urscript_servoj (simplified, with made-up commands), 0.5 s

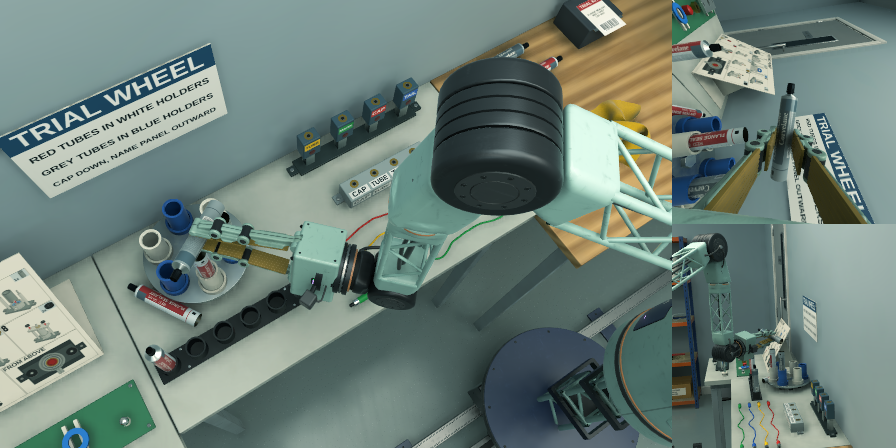R joints -49 62 119 4 -92 -74, 680 719 1164, 70 71 2, 18 -21 96, 29. Torso joints 333. Base. Camera 263 751 2099, 31 -24 -92, -53 -85 4
servoj([-0.8590, 1.0792, 2.0781, 0.0665, -1.6092, -1.2889])
rq_move(213)
set_torso([0.333])
set_base([0.000, 0.000, 0.0000])

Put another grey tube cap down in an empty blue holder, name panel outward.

servoj([-0.6675, 1.0813, 1.9047, -0.3425, -1.3912, -2.1109])
set_base([0.000, 0.000, -0.0002])
